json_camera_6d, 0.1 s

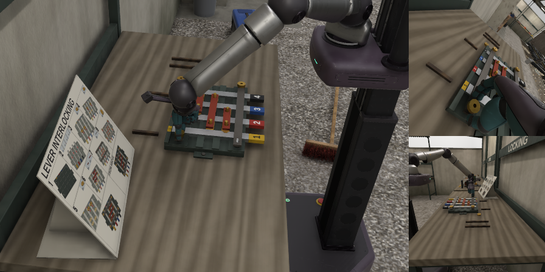R -76 -15 1496, -6 80 60, 6 -59 80, 37, tips 15 21 125, 24 72 125, 7 73 125, -10 41 64, -21 39 59. Base. Camera 951, 5 -80 -60
{"arm": {"position": [-0.076, -0.015, 1.496], "rotation": [-0.996, -0.086, 0.016, 0.064, -0.592, 0.803], "gripper": 0.037, "thumb": [0.015, 0.021, 0.125], "index": [0.024, 0.072, 0.125], "middle": [0.007, 0.073, 0.125], "ring": [-0.010, 0.041, 0.064], "little": [-0.021, 0.039, 0.059]}, "base": [0.000, 0.000, 0.000]}

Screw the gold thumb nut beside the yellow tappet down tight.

{"arm": {"position": [-0.076, -0.016, 1.495], "rotation": [-0.857, 0.266, -0.440, -0.511, -0.540, 0.669], "gripper": 0.037, "thumb": [0.015, 0.021, 0.125], "index": [0.024, 0.072, 0.125], "middle": [0.007, 0.073, 0.125], "ring": [-0.010, 0.041, 0.066], "little": [-0.021, 0.039, 0.059]}, "base": [0.000, 0.000, 0.000]}
